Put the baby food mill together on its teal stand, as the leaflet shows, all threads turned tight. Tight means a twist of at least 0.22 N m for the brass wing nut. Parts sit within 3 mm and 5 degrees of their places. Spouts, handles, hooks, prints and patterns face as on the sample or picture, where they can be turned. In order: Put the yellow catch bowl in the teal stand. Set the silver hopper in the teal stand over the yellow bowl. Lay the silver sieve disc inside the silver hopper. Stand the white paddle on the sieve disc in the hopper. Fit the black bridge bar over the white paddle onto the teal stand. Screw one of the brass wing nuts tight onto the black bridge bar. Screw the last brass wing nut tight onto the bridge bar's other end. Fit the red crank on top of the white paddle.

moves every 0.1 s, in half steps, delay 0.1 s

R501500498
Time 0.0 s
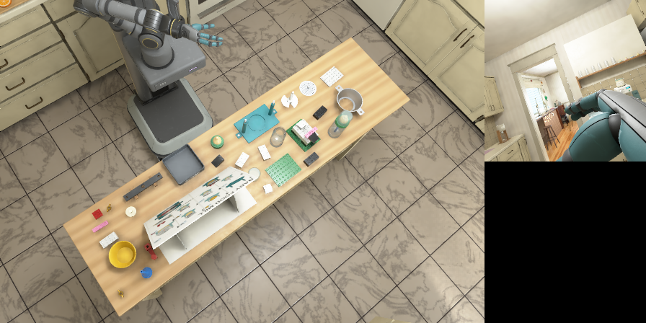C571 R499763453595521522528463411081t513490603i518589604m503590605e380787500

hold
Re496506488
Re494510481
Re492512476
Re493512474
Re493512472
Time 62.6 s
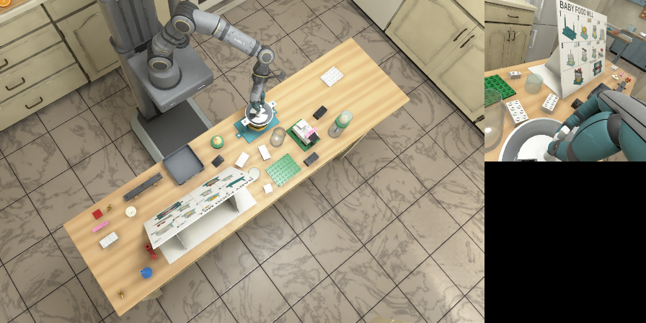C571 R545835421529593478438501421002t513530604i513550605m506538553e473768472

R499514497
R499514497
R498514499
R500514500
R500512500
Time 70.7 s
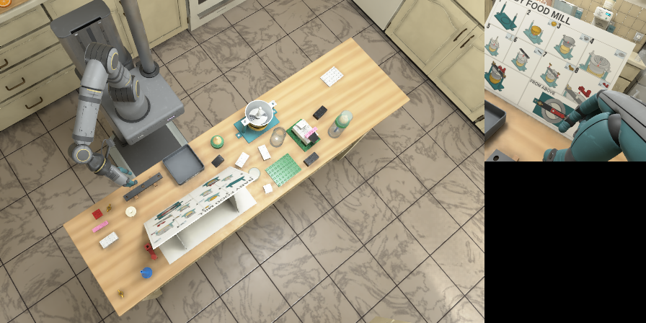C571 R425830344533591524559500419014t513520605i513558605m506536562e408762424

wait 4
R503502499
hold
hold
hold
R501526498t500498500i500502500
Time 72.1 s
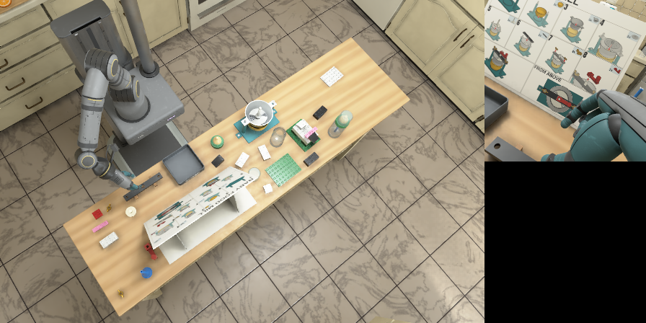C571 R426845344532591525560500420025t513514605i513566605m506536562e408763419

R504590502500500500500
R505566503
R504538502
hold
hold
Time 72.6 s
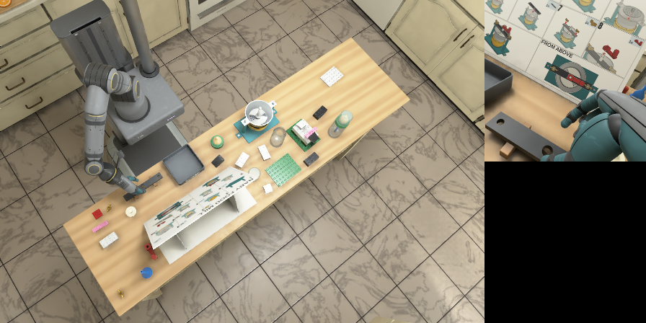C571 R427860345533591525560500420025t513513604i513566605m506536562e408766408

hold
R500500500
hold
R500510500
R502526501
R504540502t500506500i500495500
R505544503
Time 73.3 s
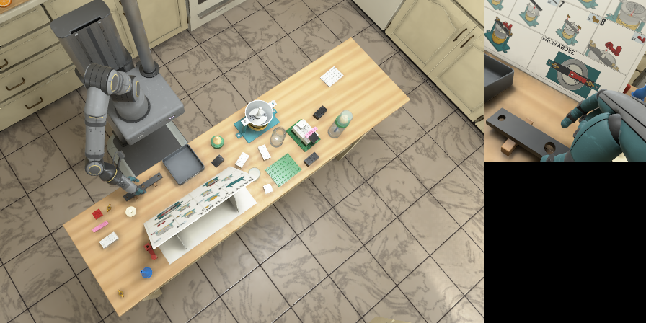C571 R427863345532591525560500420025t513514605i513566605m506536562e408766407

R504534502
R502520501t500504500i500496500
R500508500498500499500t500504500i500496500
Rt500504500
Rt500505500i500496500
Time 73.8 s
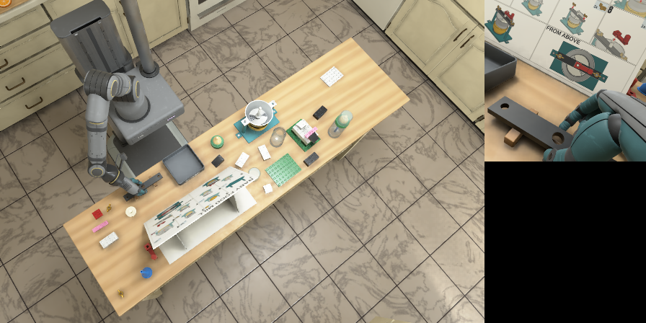C571 R427868346533591524560500420014t513521605i513559605m506536562e408768403

Rt500499500
Rt500502499i500499500
Rt500507498i500495499m500500499
Rt501511497i501492498m500500497
hold
Ri501491498m500500497
Rm500500497
hold
Rm500500497
hold
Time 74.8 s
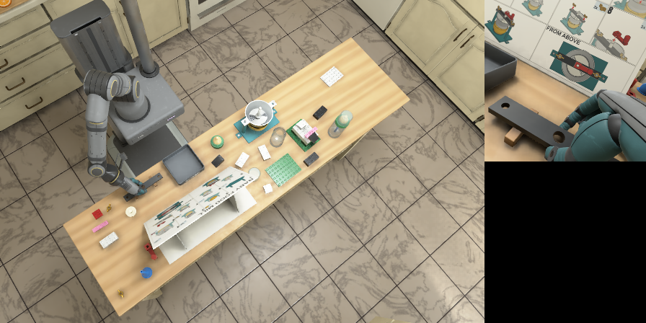C571 R427869346533591524560500420011t513523604i513557605m506536556e408768403

R504486500
R508462502m500500498
R523436508
R545420516
R568412525m500501499
R585406530
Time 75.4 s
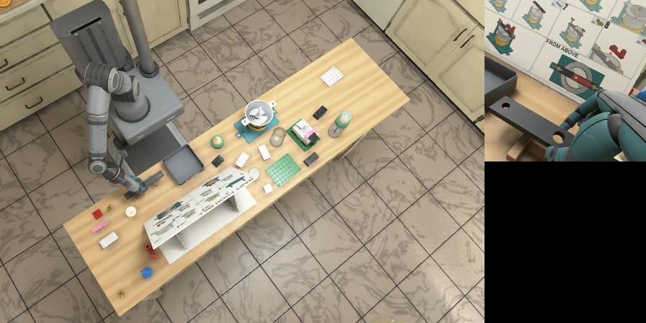C571 R430860347533591524560500420011t513523604i513557605m506537554e409765410

R597406533
R604408537
R610416537
R615424537
R622438536
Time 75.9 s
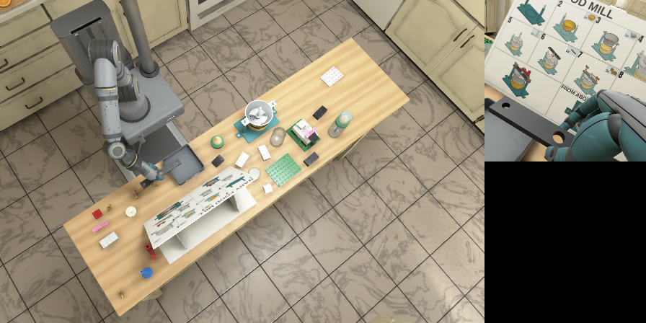C571 R450841354532592524560500420012t513523604i513557605m506537553e410761429

R628452537
R632468539499500497500
R634482544
R633490550
R629494559
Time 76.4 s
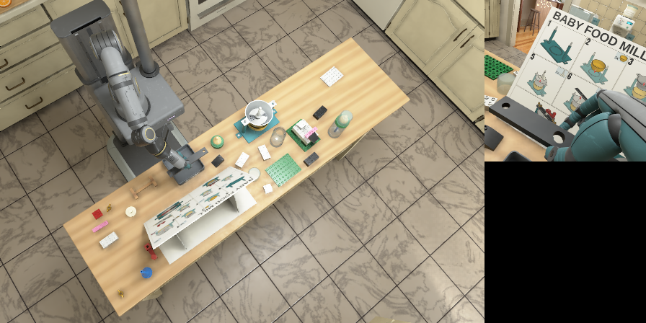C571 R477832362533592524560499420011t513523604i513557605m506537553e411761435

R625492568
R620490579t500508499
R615490586
R608490591
R603488596
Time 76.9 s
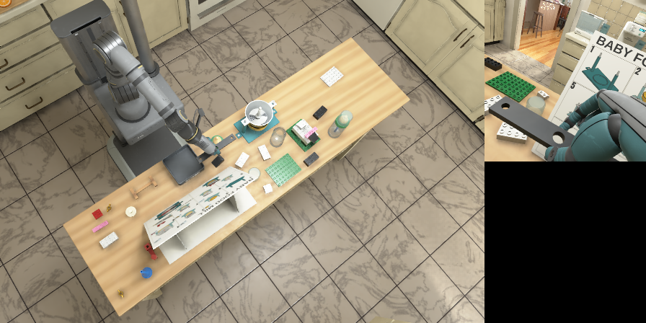C571 R503831377532592523560499420012t512523605i513557605m506537553e414761433

R599488600
R597486604
R597486606499502497500
R594486607
R592486606
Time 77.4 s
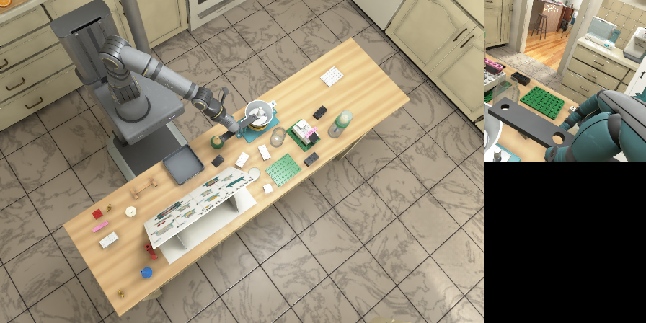C571 R524828398532592523560499420012t512523605i513557605m506537553e420762429

R589486603
R583490593
R564504571e561524477
R538522542
R515530516
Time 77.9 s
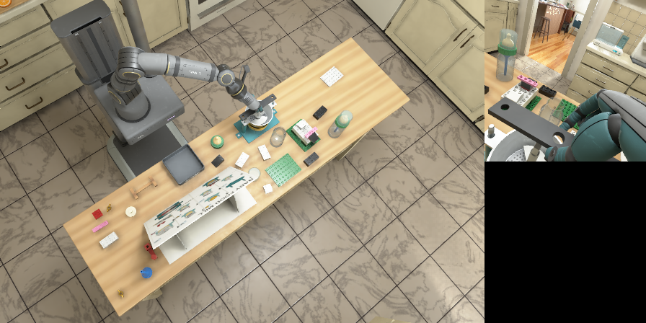C571 R542826419533592523560498420012t512523605i513557605m506537553e433766422

R501522503
hold
hold
hold
hold
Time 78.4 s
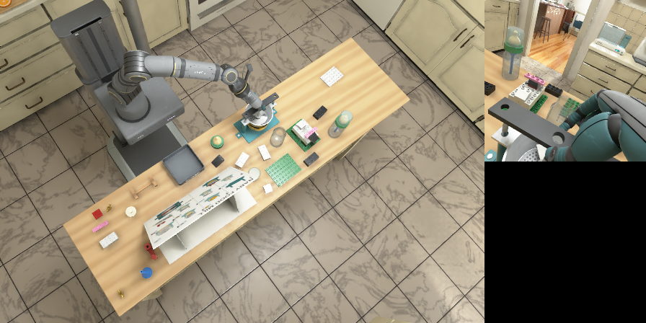C571 R544831421534591523559498420012t512523605i513557605m506537553e436767421

hold
R497498497
hold
R497498497
R497498497
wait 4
R499502497503500499500
R500508496506502501500
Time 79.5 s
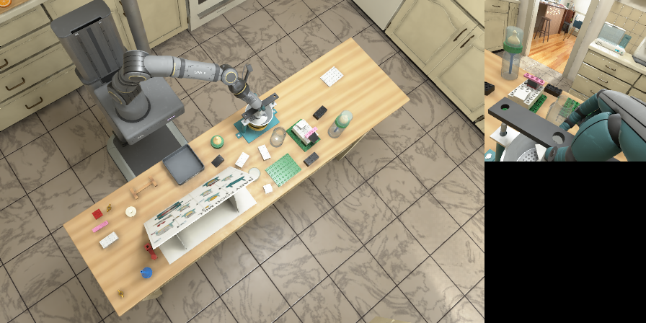C571 R544831421534591523559498420012t512523605i513557605m506537553e435767421

R501512494508502502500
R500512496
R500510496504500502500
R499510497
R499510497
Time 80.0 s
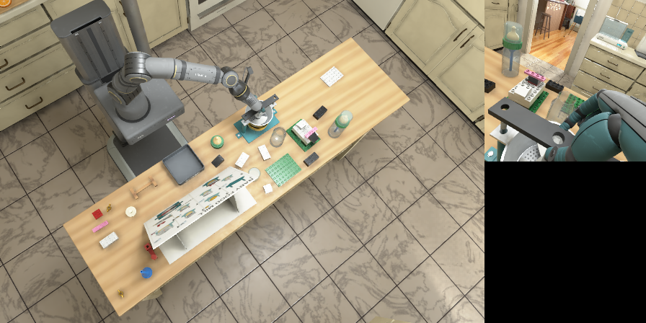C571 R544833421533591526559502419012t512523605i513557605m506537553e436768420

R498510499
R498510499
hold
hold
R499500497
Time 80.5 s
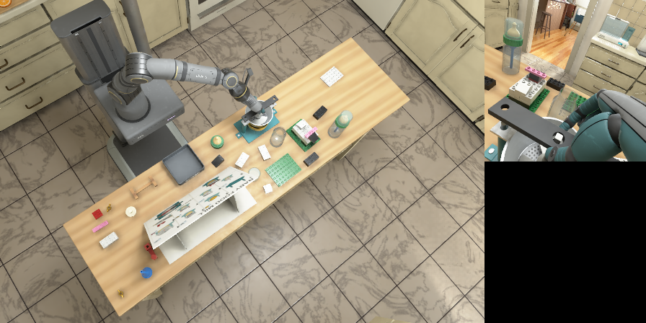C571 R544835421533591526559502419012t512523605i513557605m506537553e437768420

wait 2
Rt502509498
R499500497
R499502497
R499506497
R498506499
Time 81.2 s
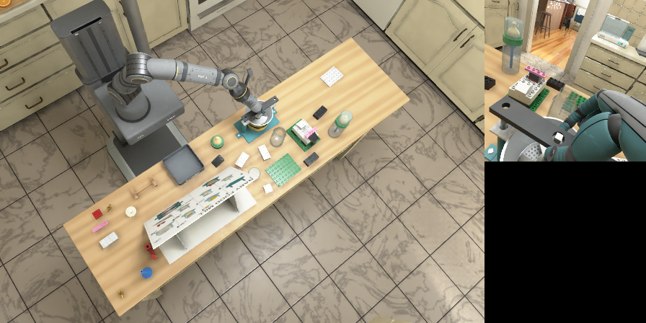C571 R544836421533591526559502419012t513523605i513557605m506537553e437768420

R498506499
R498504499
R499504497
R501504498
R501504498
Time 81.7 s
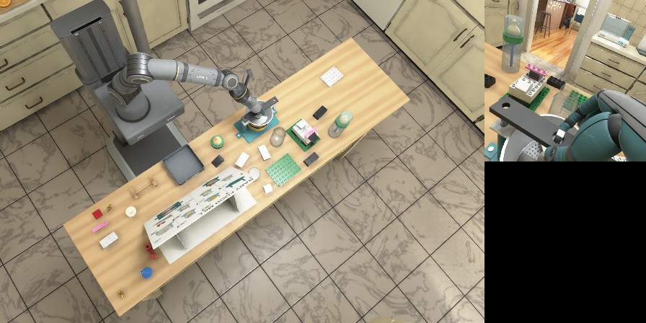C571 R544837421533591526559502419012t513523605i513557605m506537553e438768420

R501504498
R499506497
R499506497
R498506499
R498510499
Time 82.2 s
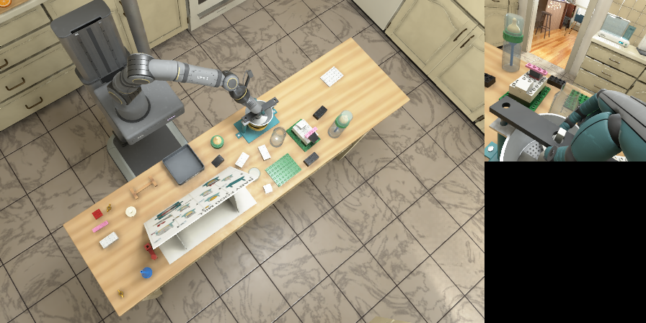C571 R544838421533591526559502419012t513523605i513557605m506537553e438769420

R498512499t499509498
R499498497
hold
Rt500507498i501491498
hold
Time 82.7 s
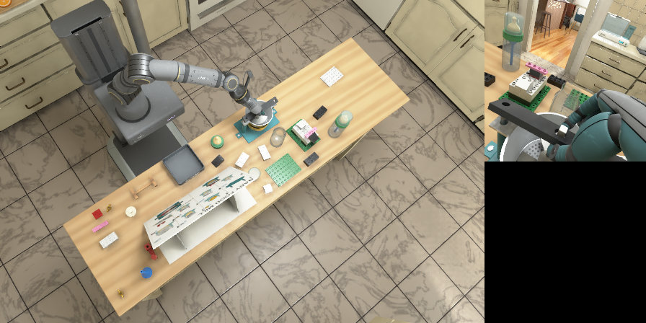C571 R544839420533591526559502419007t512526604i513555605m506537553e439769420

Rt501507498
Ri502491497
hold
hold
R498498499
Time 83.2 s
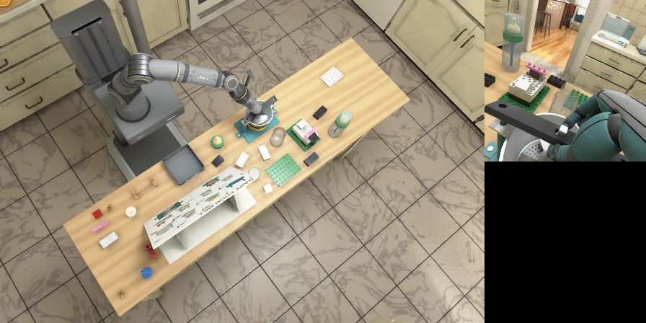C571 R544839420533591526559502419007t512527604i514554605m506537553e438769420

hold
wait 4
Rt501504499i500495499
Rt500501500i500499500
Rt500499500i500501500
Rt500498500i500501500
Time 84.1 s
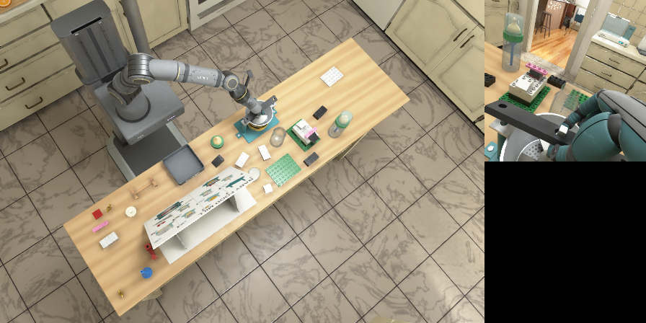C571 R544839421533591526559502419007t512526604i513555605m506537553e438769420

Rt500498500i500502500
Rt500498500i500502500
Rt501490500i500509500m500499503
Rt501487500i500511500m500500505
Rm500500505
